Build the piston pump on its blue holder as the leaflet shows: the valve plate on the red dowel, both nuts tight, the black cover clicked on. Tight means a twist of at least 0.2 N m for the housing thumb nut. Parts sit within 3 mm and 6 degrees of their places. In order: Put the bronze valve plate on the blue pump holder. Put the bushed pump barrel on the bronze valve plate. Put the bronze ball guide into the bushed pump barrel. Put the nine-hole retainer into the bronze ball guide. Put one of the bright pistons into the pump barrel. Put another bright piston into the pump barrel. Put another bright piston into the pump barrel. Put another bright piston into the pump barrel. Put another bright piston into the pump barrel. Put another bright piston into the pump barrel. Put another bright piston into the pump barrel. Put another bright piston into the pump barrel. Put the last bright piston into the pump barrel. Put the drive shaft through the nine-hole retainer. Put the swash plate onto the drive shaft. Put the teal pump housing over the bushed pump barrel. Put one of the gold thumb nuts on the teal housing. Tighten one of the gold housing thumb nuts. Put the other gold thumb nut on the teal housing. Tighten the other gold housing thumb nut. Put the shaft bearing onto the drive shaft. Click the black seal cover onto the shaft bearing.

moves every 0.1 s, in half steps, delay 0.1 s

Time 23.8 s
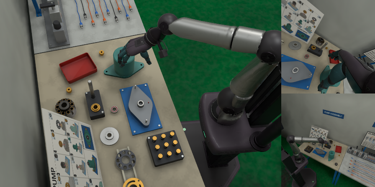C561 R499734416500600500400500491096t515488623i521606624m504606625r487607622l472604602e600659380

hold
R502498501
Re504512499
Re506522498
R500498500e508534498
Re507540496
Re507540496
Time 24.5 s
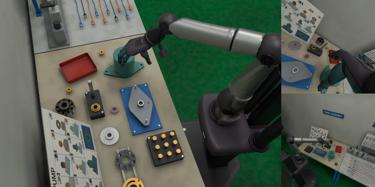C561 R499734416500600500400500491096t515488623i521606624m504606625r487607622l472604602e600662380

R502500501e507536496
Re506526498
hold
hold
hold
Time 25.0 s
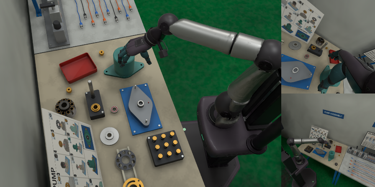C561 R499734416500600500400500491096t515488623i521606624m504606625r487607622l472604602e602669379

hold
R500500500 B500499501
B498492504
B494480510
B490466516
B487454522
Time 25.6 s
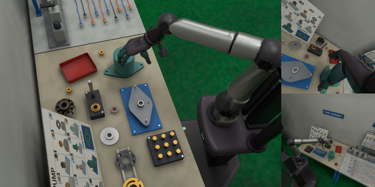C561 R498734417500600500401500489096t515488623i521606624m504606625r487607622l472604602e602669383

B486445527
B485441529
B484440530
B484442529
B486447526
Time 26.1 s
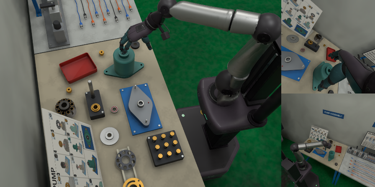C561 R500734436500600500402500480096t515488623i521606624m504606625r487607622l472604602e606669411

B489456521
B492468516
B495482510
hold
hold
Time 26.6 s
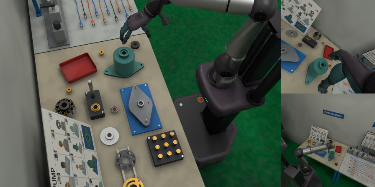C561 R500734449500600500404500473096t515488623i521606624m504606625r487607622l472604602e608669431

hold
hold
hold
hold
hold
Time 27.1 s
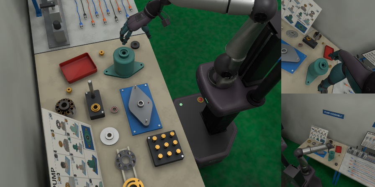C561 R500734448500600500404500473096t515488623i521606624m504606625r487607622l472604602e608669431

hold
hold
Ri501500500m501500500r500484501l500495502
Ri502500500r500456492l502471507
Ri502500500m502500500r502438465l506442491
Rr503454448l507442463
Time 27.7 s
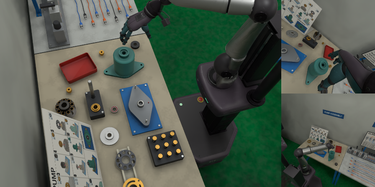C561 R500734449500600500404500473096t515488623i523605624m505606625r487573618l473584609e608669431

Rl505469455
Rr501497481l501494468
hold
Rr500500496l500500495
R501494490
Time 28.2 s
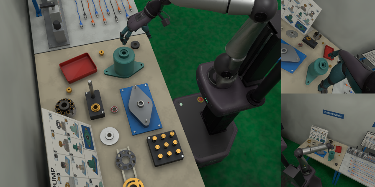C561 R500734449500600500404500473096t515488623i523606624m506606625r490539569l479539561e608669431

R502486476r500500498
R502488442500498500500r500501499
R503496407500496500500
R502510377500492500500
R501518363500490500500
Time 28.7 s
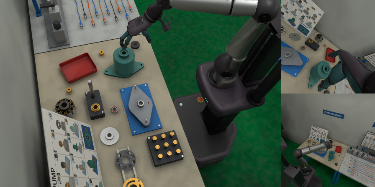C561 R500733438500600500404500472096t515488623i523606624m506606625r490540566l478539559e610669431

R503526359500490500500
R503532359500490500500
R503534359498488500500
R503536359498488500500
R503538359498488502500
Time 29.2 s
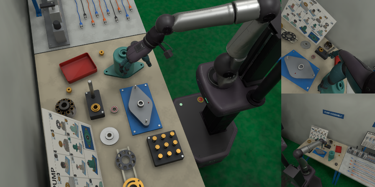C561 R500739409501600500406501465096t515488623i523606624m506606625r490541566l478539559e611669432

R503540361500488502500
R503542361500486502500
R503542361498486500500
R503542361498486500500
R503544363498488500500
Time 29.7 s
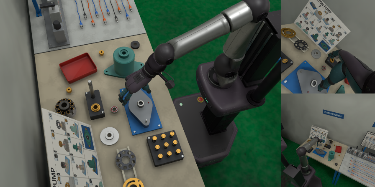C561 R500747380500600500410500456096t515488623i523606624m506606625r490541566l478539559e601669431

R503544363498488500500
R503546363498488500500
R503548363498486502500
R503550365500486502500
R503550365500488502500
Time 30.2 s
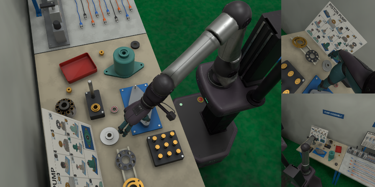C561 R500757351500600500414500448096t515488623i523606624m506606625r490541566l478539559e585671424

R503550367500488500500
R503552367498488500500
R504556369498490500500
R504558371498490502500
R504562373498490502500
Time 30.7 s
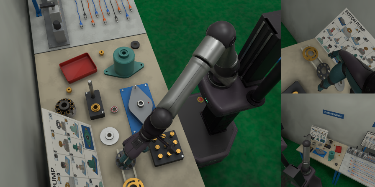C561 R500768323501600500419501441096t515488623i523606624m506606625r490541566l478539559e571679408

R503560387
R503558403498494500500
R502548434
R502538460
R502522482
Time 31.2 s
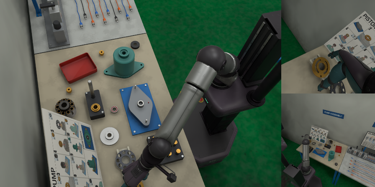C561 R500780303501600500422501438096t515488623i523606624m506606625r490541566l478539559e563691391

R501510494
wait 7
R502496504
hold
hold
hold
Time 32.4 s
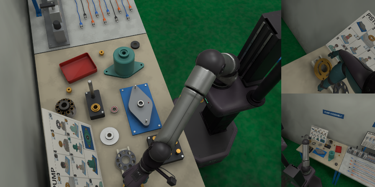C561 R500782301500600500422500437096t515488623i523606624m506606625r490541566l478539559e563693389

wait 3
R494502501
R488508499500500502500
R486522499
R492532499
R498532500
R500524500
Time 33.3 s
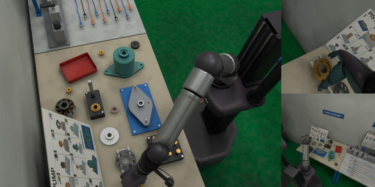C561 R498786301500600500422500438096t515488623i523606624m506606625r490541566l478539559e562695387

R502516502
hold
hold
Rt500505501i500493501m500495500
Ri500492501
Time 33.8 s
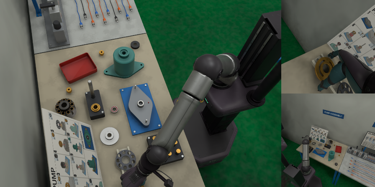C561 R498789300499600500422500437096t515488623i523606624m506606625r490541566l478539559e561696386

Rt500506501i501493501m500495500
Rt500506500i501495500m500495500
Rt500506500i500495500m500495500
Rt500505500i500499500m500495500
Rt500500501i500501500m500495500
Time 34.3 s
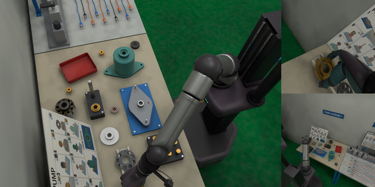C561 R498789300499600500422500437086t515496624i524596625m506598625r490541566l478539559e561696386

Rm500495500
Rt500508501i500496501m500498500
Rt500518501i499492501m500495500r500500497l501501498
Rt501526500i499489501m500491500
Rt501526500i499488501m500489500r500500497l501500497
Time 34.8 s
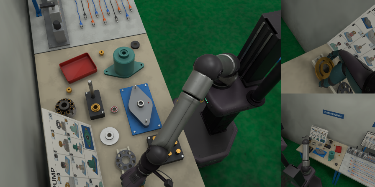C561 R498789300499600500422500437083t515498625i524595626m506596625r490541566l479539559e561696386

Rt501524500r500500497l500500498
Ri499487501m500488500r500500497l500500498
Rr500500497l500500498
Rr500500497l501501498
hold
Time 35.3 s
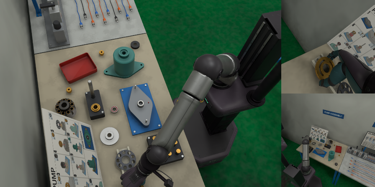C561 R498789300499600500422499437082t515499625i524596626m506596625r490540561l479540555e561696386

Rr500501497l500501498
hold
R500490504e493500507
R500476504t500524500r499501499l500501499
R502460520500504500500
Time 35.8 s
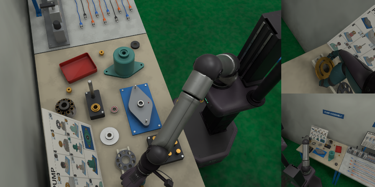C561 R498789300499600500422500438082t515499625i524595626m506596626r491541557l479541552e561696386

R506444542500508500500
R509440575500514500500r500501499l500500499
R510442604500520500500
R510450626500526500500
R513458635500530500500
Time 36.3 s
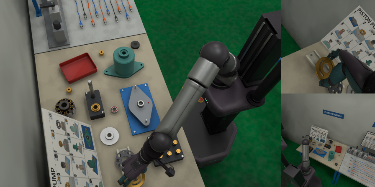C561 R499779313499600500417499444082t515499625i524596626m506596626r490543556l478542551e566688393

R513464639500532500500
R513470639502532500500
R514474641502534498500
R512476642502536498500
R512480644500536500500
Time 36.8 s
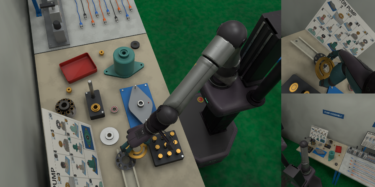C561 R502773341500600500406500465082t515499625i524595626m506596626r490543556l478542551e579676406

R512484644500536500500
R514488643500534500500
R514490643502532500500
R514496641502530500500
R513502639502530500500
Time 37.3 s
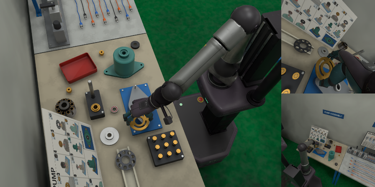C561 R504770370499600500401499489082t515499625i524595626m506596626r490543556l478542551e591671418

R512512627500526500500
R510520610500518500500
R510526579500510500500
R507528548
R504524524
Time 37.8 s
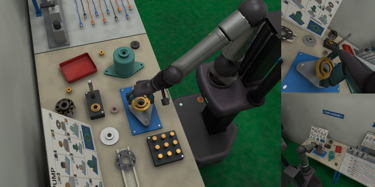C561 R506774393499600500400499503082t515499625i524595626m506596626r490543556l478542551e598669426

hold
Rt502523500
hold
hold
hold
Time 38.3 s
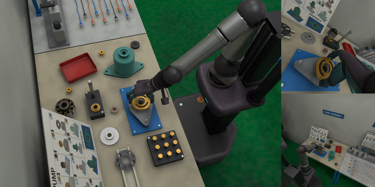C561 R506777394499600500400499503082t516499625i524595626m506595626r490543556l478542551e597669425

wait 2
R500504500500502500500
R500512498
R500520498
R500522500
R502522502
R502520502
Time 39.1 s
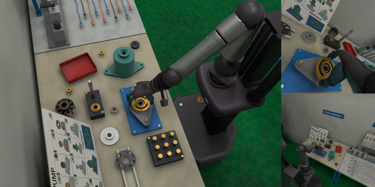C561 R506780394500600500400500504082t516499625i524595626m506595626r490543556l478542551e595670423

hold
Rt500523500m501489499
hold
hold
hold
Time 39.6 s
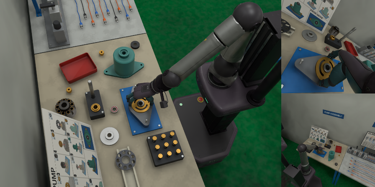C561 R506782394500600500400500504082t515499624i524595626m506595625r490543556l478542551e593670421

hold
R500500502t501518501i499490501m500491500
R500502502t500506500i499497500m500497500
Rt500499500i500501500m500501500
Rt500497500i500503500m500504500
Rt500496500i500505500m500506500
Rt501491499i500509499m500511500r500500503l500499504
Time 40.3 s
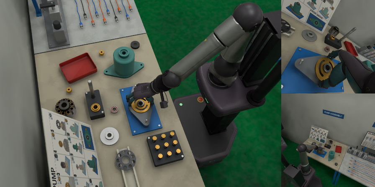C561 R506783394499600500400499504086t514496624i524597625m506597625r490543556l478542551e593670421

Rm500512500r500499504l500499503
Rt500496499m500509499r500498507l501498506
Rm500501500r500499504l500499503
R502496502i499500500m500497500r500501503l500500503
R502482502r500500502l500500502
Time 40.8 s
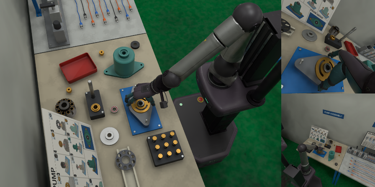C561 R506783394500600500400500504096t515488623i524606624m506610625r490541562l478539557e593670421

R498466500t500510501i500495501m500492500r500499503l501499503
R485446493t500517501i500488501m500487500
R468434481t500516501i500486501m500488500
R438434466500498500500t500506500i500489500m500488500
R411442454500496498500t500504500i500499500m500498500
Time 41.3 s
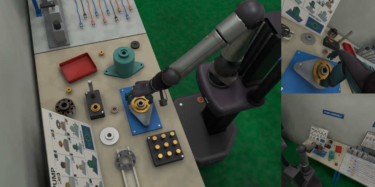C561 R504776393499600500400499504077t515503624i524594626m506595625r490540566l479539560e595670424

R389454452t501512500i500497500m500495500r500500499l500501499
R377464453500496500500t500504500i500499500m500499500r500500501l500501500
R372472462500496500500t501510500i500494500m500494500r500500499l500500499
R368478468498494502500t500495500i500497500m500497500r500500501l500500501
R365482479498494502500t500495500
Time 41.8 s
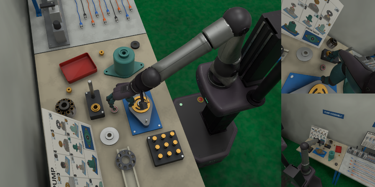C561 R482766383500600501400500502061t515512624i524588626m506589625r490540566l478539559e582673417

R364486487498494502500
R363490495
R364494503500496500500e389564499
R362498511500496500500
R363502519498496500500
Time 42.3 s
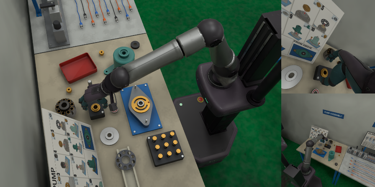C561 R454764380501600501400501498064t515508624i524586626m506586625r490540566l478539560e560683413

R366510529498496502500
R375518536498496502500
R393528538
R415534536
R444534525
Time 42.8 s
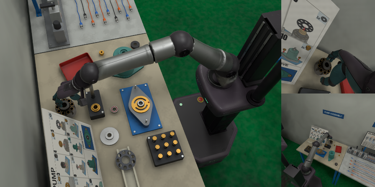C561 R427766385501600500400501495064t515507624i524586626m506586625r490540566l478539560e538702415

R469528515500498502500
R489518507
hold
hold
R502500502
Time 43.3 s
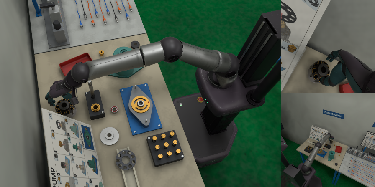C561 R419772388500600500400501494064t515507624i524586626m506586625r490540566l478539560e532710416

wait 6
R502500500
hold
hold
R502498502
hold
hold
R504512504498500500500
R506526503
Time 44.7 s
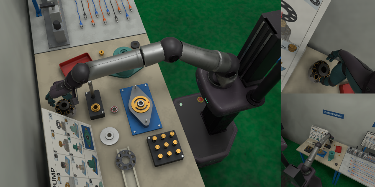C561 R419772388500600500400500494064t515507624i524586626m506586625r490540566l478539560e532710416

R506534503
R504532502
R502522502
hold
hold
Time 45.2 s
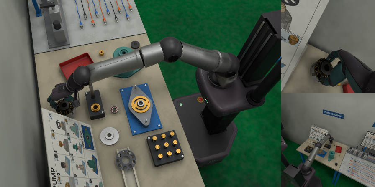C561 R420778388500600500400500494064t515507624i524586626m506586625r490540566l478539560e532710416

Rt500505500i500496500m500495500
hold
Rt500505500i500496500m500495500
Rt500504500i500495500m500495500
Rt500504500m500495500
